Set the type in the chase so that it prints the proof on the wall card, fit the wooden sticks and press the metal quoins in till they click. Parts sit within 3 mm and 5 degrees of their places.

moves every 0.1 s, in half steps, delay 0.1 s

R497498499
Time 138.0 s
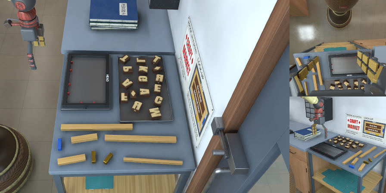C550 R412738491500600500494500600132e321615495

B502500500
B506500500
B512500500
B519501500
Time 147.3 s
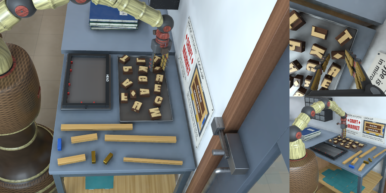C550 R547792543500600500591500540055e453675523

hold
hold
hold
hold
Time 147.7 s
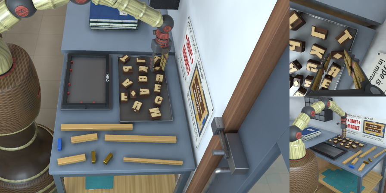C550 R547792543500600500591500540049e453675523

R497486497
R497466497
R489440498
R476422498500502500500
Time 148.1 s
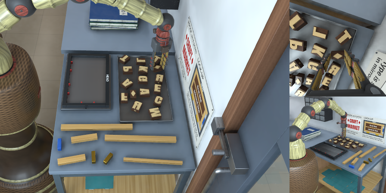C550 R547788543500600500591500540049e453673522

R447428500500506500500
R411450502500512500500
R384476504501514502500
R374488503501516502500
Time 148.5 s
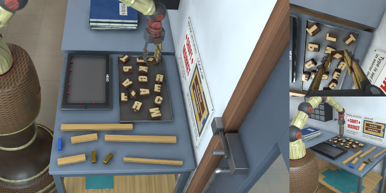C550 R530776544501600500594499534049e439653522

R371496502501516502500
R369500503499516503500
R369498503499516503500
R371498502501516504500
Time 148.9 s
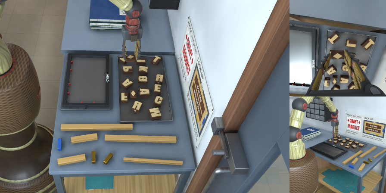C550 R507776544501600500597499524049e427643521

R371498502501516504500
R371498502501516502500
R378500504501514502500
R390506501501510502500
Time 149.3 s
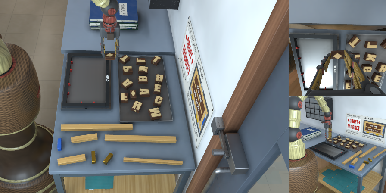C550 R478776545501600500599499512049e408630520

R409512501499508503500
R430514500
R453512500
R470508500
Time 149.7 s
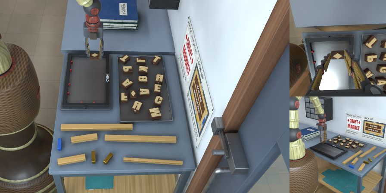C550 R463779546500600499600500508049e401628520

R485504499
R489502498
hold
R495496498
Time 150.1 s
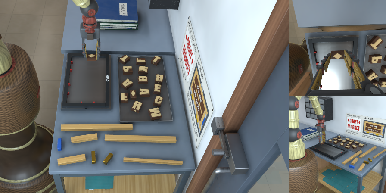C550 R461780546500600499600500508049e400628521

hold
hold
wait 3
R500512500
R500526500
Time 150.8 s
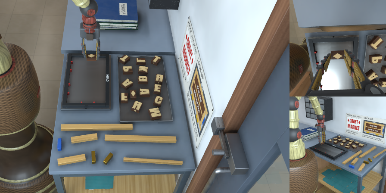C550 R460780546500600499600500508049e400627521

R500536500
R503534501502502499500
R500526500
R499518498
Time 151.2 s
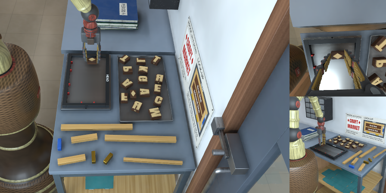C550 R461788546500600500600501508049e405631523

R497506497
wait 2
R497502497500500500510
R497502497500500500508
hold
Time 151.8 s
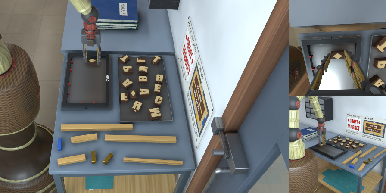C550 R461789546500600500600500508049e407632523

hold
hold
hold
hold
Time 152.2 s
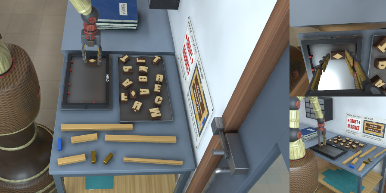C550 R461790546500600500600500508057e407633523

hold
R497484499
R499466498
R513448500500494500500
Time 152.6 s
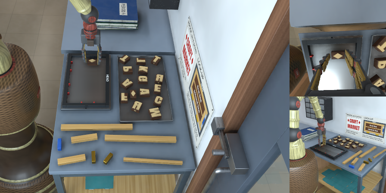C550 R461789546500600500600500508057e406632523

R537440503500484500500
R571450508500474500500
R602474512500462500500
R620494514500456500500
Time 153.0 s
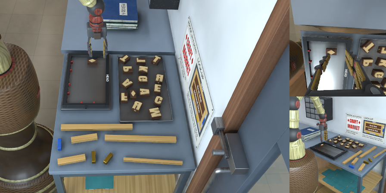C550 R471778548500600500598500521057e404629522

R625498516500454500500
R622496515500454500500
R621494516499452498500
R620496514501452497500
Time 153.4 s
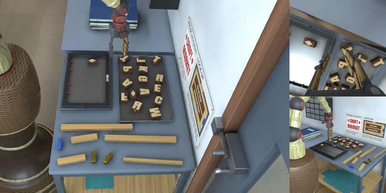C550 R500779552499600500583501556057e424641525

R624494515501454497500
R624496515501454497500
R622498515501456497500
R612502515501460497500
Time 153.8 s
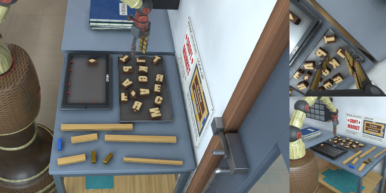C550 R523779555498600500563501577057e435652527

R600508513501470496500
R582512509501480496500
R562516505
R541514502
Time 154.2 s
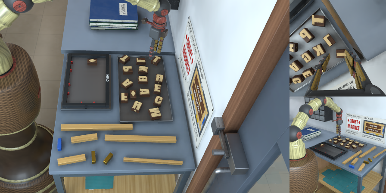C550 R544782558499600500547501588057e450671530

R524510502499500498500
R511502500
R504500501
hold
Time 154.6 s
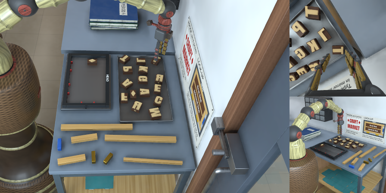C550 R548784559499600499547501588057e452676530

R499498498
hold
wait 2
R488504502502502499500
R481514505502504499500
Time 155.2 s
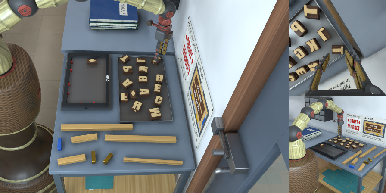C550 R548784559500600499547501588057e453677530

R481524505
R490528502
R496528499
R497524499
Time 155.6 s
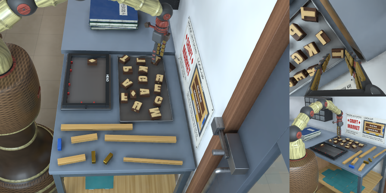C550 R546789560500600500548500588057e452677531

R497510499
hold
R497494497
hold
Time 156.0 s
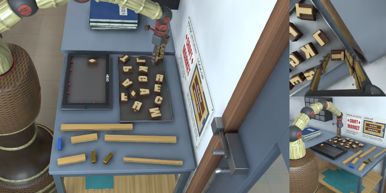C550 R546793560500600500548500588057e453679531

R497496497500500500483
hold
hold
hold
hold
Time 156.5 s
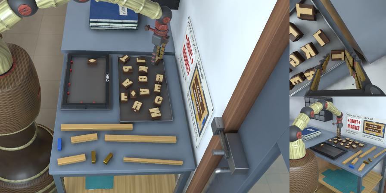C550 R546792560500600500548500588056e453679531

hold
hold
hold
R499492498
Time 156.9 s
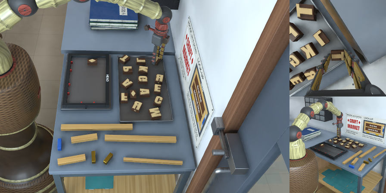C550 R546792560500600500548500588049e453679531

R497476499
R495454498500502500500
R483430493500506500500
R464422488500512500500
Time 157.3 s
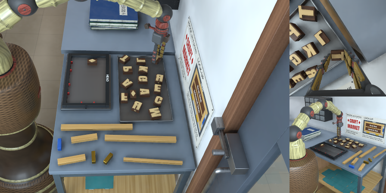C550 R546788560500600500549500587049e452676531

R431438478500526500500
R398464471500538500500
R378486468501544502500
R373494465501546502500
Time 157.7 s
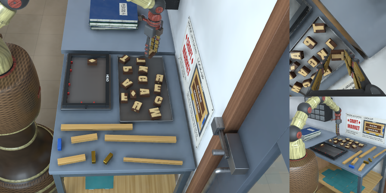C550 R533777556501600500563499578049e441658528

R374498465499548503500
R374498465499548503500
R374496465499548504500
R373498465501546504500
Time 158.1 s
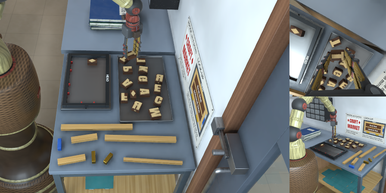C550 R507777549501600500585499553049e426643524

R374498465501546502500
R377500466499544503500
R389502470499538503500
R403508473501528502500
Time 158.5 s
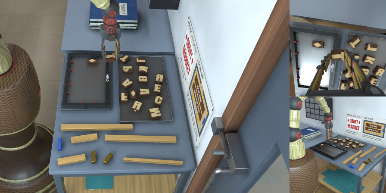C550 R482777542501600500598499522049e410632519

R422514479501516502500
R441516483
R462510488499502503500
R478506491
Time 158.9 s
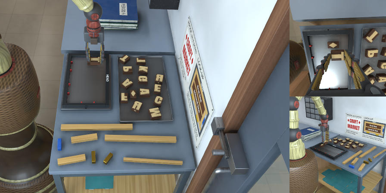C550 R464780538500600500600500508049e401628517

R488502496500500500500
R492500496
hold
R497496497
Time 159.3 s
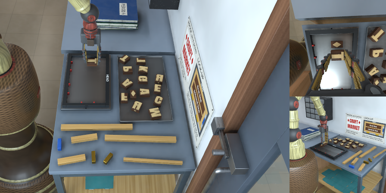C550 R462781537500600500600500508049e401628517

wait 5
R499498498
hold
hold
hold
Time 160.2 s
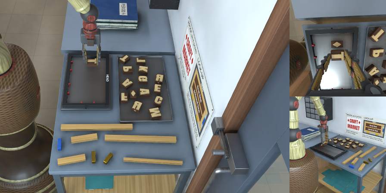C550 R462781537500600500600500508049e401628517

R497512499
R499526498
R497534499
R498530501
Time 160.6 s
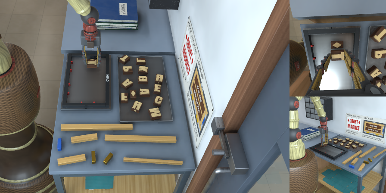C550 R462785537500600500600500508049e403630517

R494526502
R494518502
hold
hold
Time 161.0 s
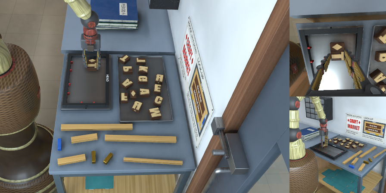C550 R462790538500600500600500508049e406632519

R497502499500502500510
R497502499500502500508
hold
hold
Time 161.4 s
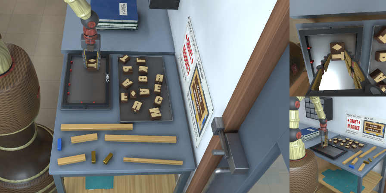C550 R462790538500600500600500508049e407633519

hold
hold
R499492496
R499474496
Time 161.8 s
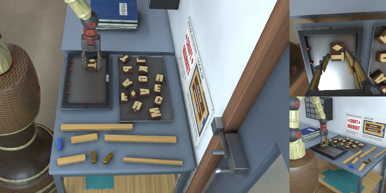C550 R462791538500600500600500508057e407633519

R502456493500496500500
R518446479500478500500
R534452458500458500500
R555470442500440500500
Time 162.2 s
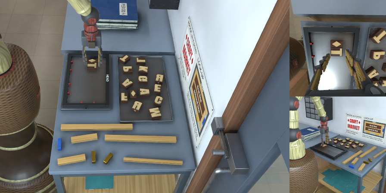C550 R465781534500600500597500522057e403629516

R567486431500428500500
R569498426500422500500
R569496426500420500500
R567496427497420499500
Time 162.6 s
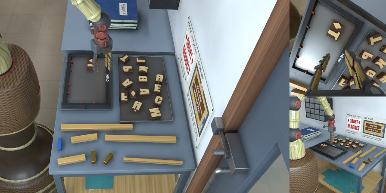C550 R478780521499600501577500564057e408631511

R567496427497422499500
R569498426499422498500
R569498426499422498500
R567502427499432498500
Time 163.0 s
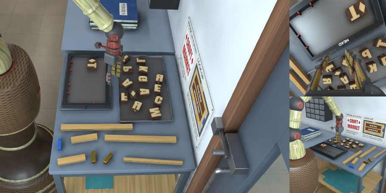C550 R493780507499600501531499595057e417635504

R563504433497446499500
R552508443497466499500
R539510456499484498500
R524508472
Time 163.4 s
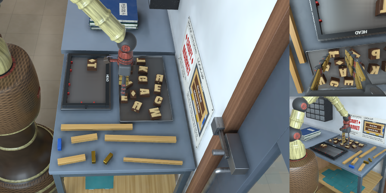C550 R505782494499600500498500600057e426641498

R515502484
R506500494
R502498495
R499498498
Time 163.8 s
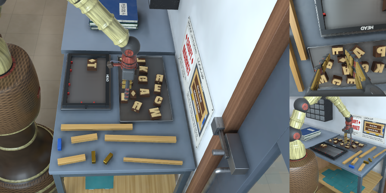C550 R508784491499600501497499600057e429644496

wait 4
R498496501
hold
hold
hold
R489506500500496500500
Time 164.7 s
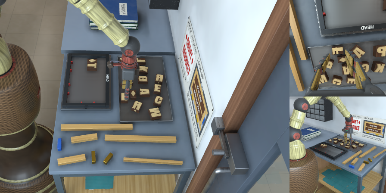C550 R508784491500600500497500600057e429644496

R483518500500492500500
R483526500
R491528499
R496526499
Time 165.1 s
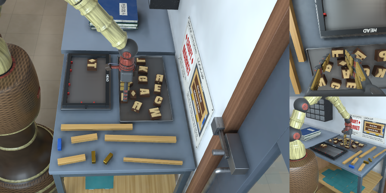C550 R506788491500600500494500600057e429645496

R497522499
R497510499
hold
hold
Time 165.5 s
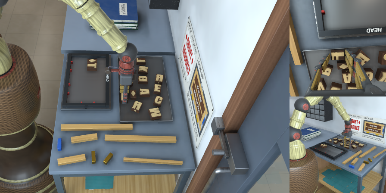C550 R506792490500600500494500600057e431647496

R498498501499500498483
hold
hold
hold
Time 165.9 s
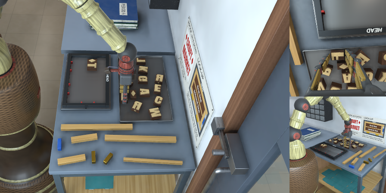C550 R506792491500600500494500600057e431647496

hold
R497496499
hold
hold
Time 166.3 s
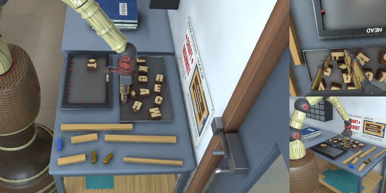C550 R506792491500600500494500600049e431647496

R497492499
R497474499
R496452501500496500500
R485434512500482500500
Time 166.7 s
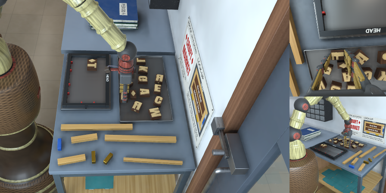C550 R506788491501600500493500600049e429645496

R468430524501464502500
R450450539501442502500
R439478550501428502500
R435496555498420501500
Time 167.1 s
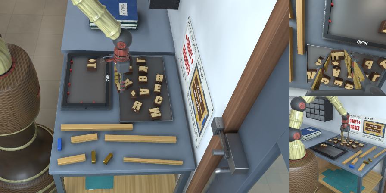C550 R499778496500600500464500593049e421638498

R435498555500420500500
R434496554501420502500
R434498552501420502500
R434496554501420502500
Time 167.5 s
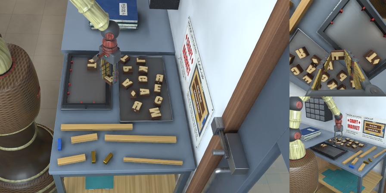C550 R486778508500600499419501558049e413633504

R432498554501420502500
R431502555503426501500
R431504555503436501500
R439506548502458499500
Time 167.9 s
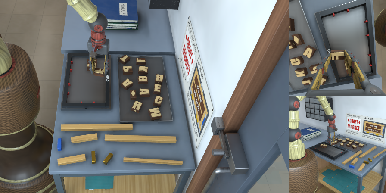C550 R472779520500600500400500507049e405629509

R450508539500478500500
R466508525501492502500
R479504514
R489500506
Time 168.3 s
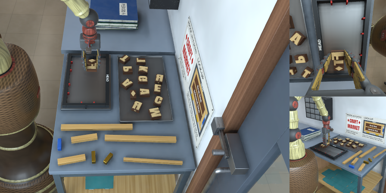C550 R462781527500600499400500492049e400628513

R494498502502500499500
hold
hold
R497498499
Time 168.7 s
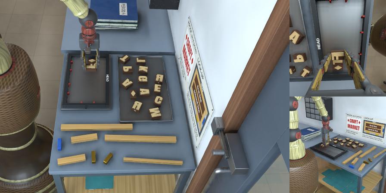C550 R462781528500600500400500492049e400627513

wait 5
R497496497
hold
R499498496
R499498496
hold
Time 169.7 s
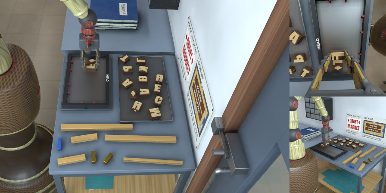C550 R462781528500600500400500492049e400627513

R497498499
R497510499
R499524496
R499532498
R503530501
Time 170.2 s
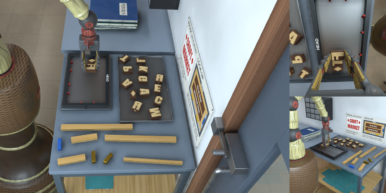C550 R462784528500600500400500492049e402629513

R501524502
R501516502
R498508501
hold
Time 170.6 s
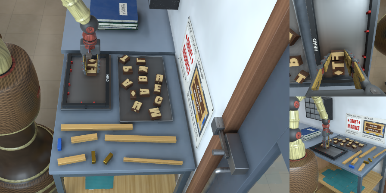C550 R462790528500600500400500492049e406632514

hold
R497500499500500500510
R497500499500500500508
hold
hold
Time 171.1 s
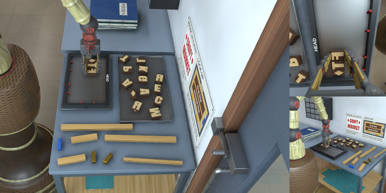C550 R463790528500600500400500492049e406632514

hold
hold
R497484497
R497462497
